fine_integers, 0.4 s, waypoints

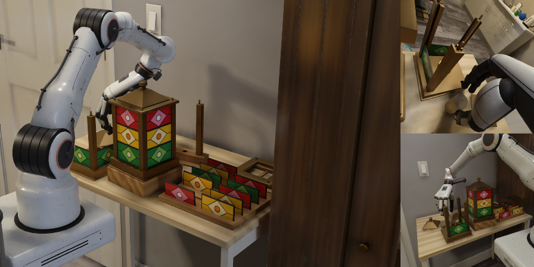R 547 312 99, 0 0 -100, -77 64 0, 55, tips 21 28 176, 33 104 178, 9 104 178, -14 57 94, -30 56 84. Base. Camera -649 -1172 850, 68 63 -38, 69 -73 1
54716,31169,9902,13300,-28416,45,5495,2139,2808,17637,3340,10421,17831,917,10447,17774,-1436,5703,9401,-2999,5578,8432,0,0,0

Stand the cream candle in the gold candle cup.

54628,31148,6714,13287,-28447,34,5461,2116,2892,17664,3339,10405,17834,914,10452,17770,-1416,5683,9358,-3031,5612,8344,-23,22,0
